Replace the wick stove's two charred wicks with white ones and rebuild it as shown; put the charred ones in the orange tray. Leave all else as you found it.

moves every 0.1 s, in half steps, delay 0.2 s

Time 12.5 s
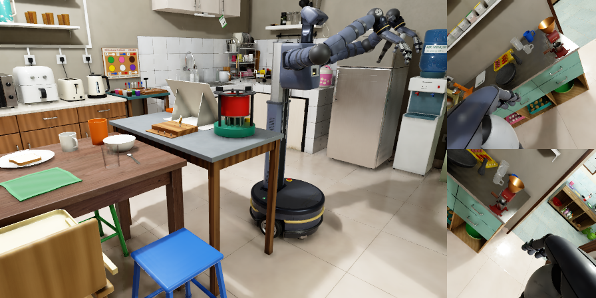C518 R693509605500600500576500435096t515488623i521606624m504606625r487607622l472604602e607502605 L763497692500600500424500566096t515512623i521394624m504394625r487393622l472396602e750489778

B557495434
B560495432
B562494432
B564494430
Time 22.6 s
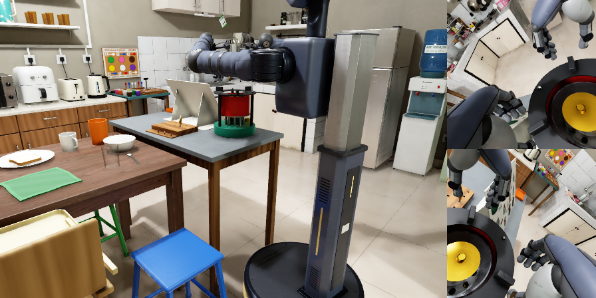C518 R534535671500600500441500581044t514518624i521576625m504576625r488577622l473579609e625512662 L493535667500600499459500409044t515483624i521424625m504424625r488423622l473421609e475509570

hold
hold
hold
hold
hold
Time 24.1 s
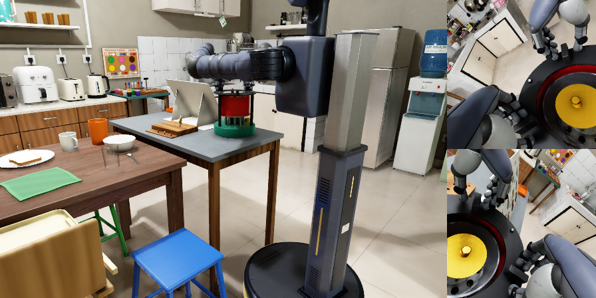C518 R534546671500600500442500581028t515525624i521568625m504568625r488567622l472567609e627517661 L493546666500600500459500409027t515474624i521432625m504432625r488434622l472433609e473514568

Rt500504500i500496500m500496500r500495500l500496500 Lt500496500i500504500m500504500r500505500l500504500
Rt500504500i500496500m500496500r500495500l500496500 Lt500496500i500504500m500504500r500505500l500504500
Rt500504500i500496500m500496500r500495500l500496500 Lt500496500i500504500m500504500r500505500l500504500
Rt500504500i500496500m500496500r500495500l500496500 Lt500496500i500504500m500504500r500505500l500504500
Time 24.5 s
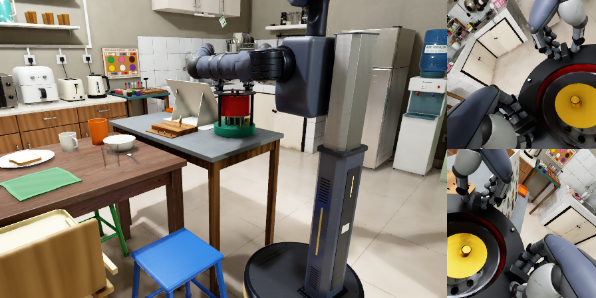C518 R534546671500600500442500581017t515530624i521562625m504562625r488560622l472561609e627517661 L493546666500600500459500409016t515469624i521437625m504438625r488441622l472439609e473514568

Rt500504500i500496500m500496500r500494500l500496500 Lt500495500i500504500m500504500r500505500l500504500
Rt500504500i500496500m500496500r500494500l500496500 Lt500495500i500504500m500504500r500505500l500504500
Rt500504500i500495500m500495500r500495500l500496500 Lt500497500i500505500m500502500r500505500l500504500
Rt500501500i500499500m499500500r500500499l500498500 L500500500t500494498i500502499r500500499l500501500
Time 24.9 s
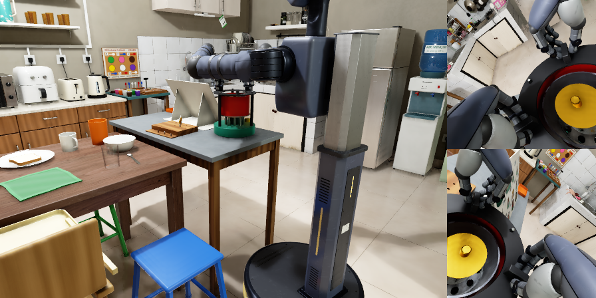C518 R534546671500600500442500581010t515534625i521559625m504559625r488553622l472557609e627517661 L493546666500600500459500409009t515466625i521441626m504441625r488447622l472444609e473514568

Rt501511496i500495498m500498498r500501500 Lt502484494i500507497m500504498r500498500
R501498498497500500500t502522492i499490496m500495497 L500498500496500499500t503474489i499512495m500507497
R500496500493500500500t503528487i499486494m501492496 L500496500494500498500t503473488i499514494m500508496
R500492503490500500500t503526489 L500492503491500499500i499515494m500509496r500501500l500501500
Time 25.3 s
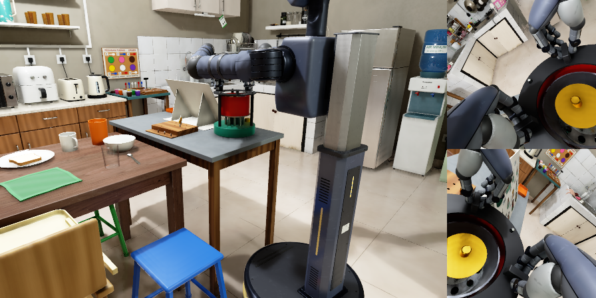C518 R534546671500600498442501581007t515536624i521558625m504559625r488553622l472555609e627517661 L493546666500600498459498409007t515463624i521441625m504441625r488446622l472444609e474514569

R499488502490500500500t503526489i499484494m501491497r500499500l500499500 L500488503490500500500
R500478500493500500500 L502476501493500500500
R501466498 L501466498
R500464497m500491496 L501464498
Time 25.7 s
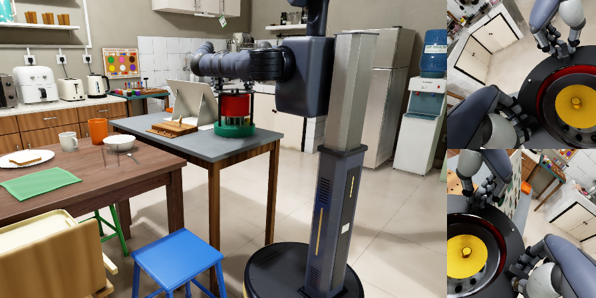C518 R534544671500600492442506581007t515536624i520558625m504558625r488553622l472554609e626516661 L493544667501600492459493409006t515463624i521442625m503441625r488447622l472445609e477511572

R500470497 L501470498
R500482500 L501484498
hold
L500498500
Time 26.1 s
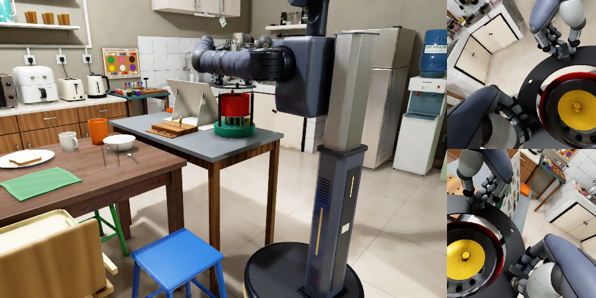C518 R534538671500600492441506581006t515536624i520558625m504558625r488552622l472554609e625513662 L493538667501600492459493409006t515463624i521442625m503441625r488447622l472445609e478508573

hold
R499498494 L499496494
R493498480 L494496478
R484496461 L485496457500498500500
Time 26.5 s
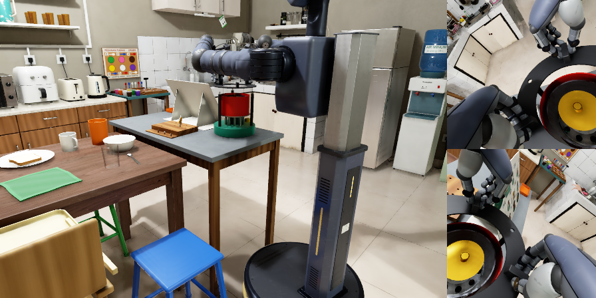C518 R534538671500600492441507581006t515536624i520558625m504558625r488552622l472554609e625513662 L493538666501600492459493409006t515463624i521442625m503441625r488447622l472445609e477508573

R473494438500498500500 L474496434500496500500
R466492421500496500500 L467494416500496500500
R464492414500494500500 L464492410500496500500
R464492414 L466492408500494500500
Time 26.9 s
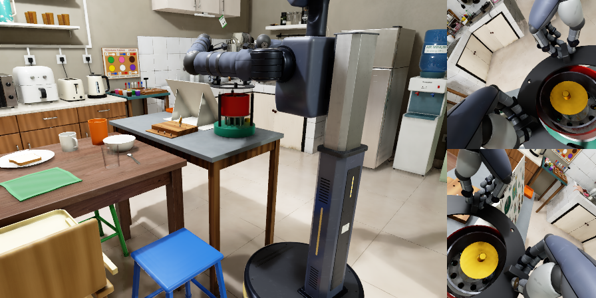C518 R528537659500600492440506580006t515536624i520557625m504558625r488552622l472554609e618512661 L487537653501600493461494408006t515463624i521442625m503441625r488447622l472445609e467511560

R464494417500496500500 L467494409e457506414
R464496417500494500500 L467496409498496499500e462500410
R464502417 L466502411498496499500
R465512415500496500500e439486482 L466512411498496499500
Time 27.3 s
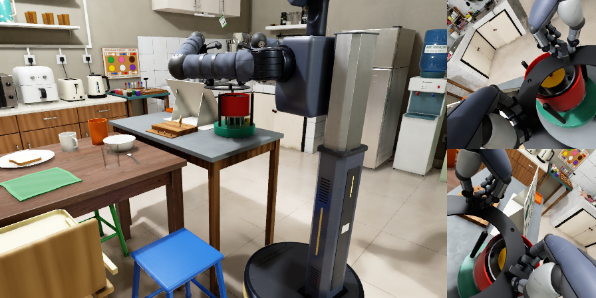C518 R520536640500600493437506577006t515536624i520557625m504558625r488552622l472554609e605511659 L480536633501600494465494407006t515463624i521442625m503441625r488447622l472445609e456512541

R466524421500494500500e444482481 L467522414498496499500
R468536425e445496480 L470536419500496500500
R474552437500498500500e453518480 L477552433500496500500e497512453
R481568454500498500500 L482568450e500526436
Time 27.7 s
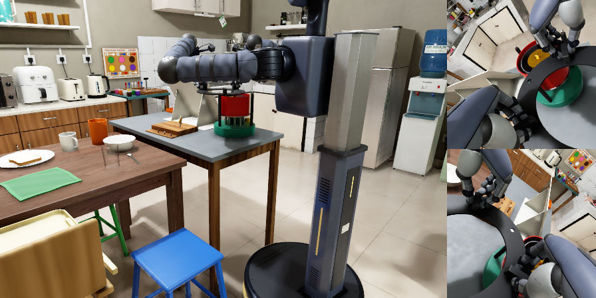C518 R513541622501600493435505575006t515536624i520557625m504558625r488552622l472554609e592509655 L472541614501600494468495406006t515463624i521442625m503441625r488447622l472445609e452515520

R487582471 L488582466500498500500
R491590481498498499500 L494590478
R495592484 L495592484
R495594484 L495592484
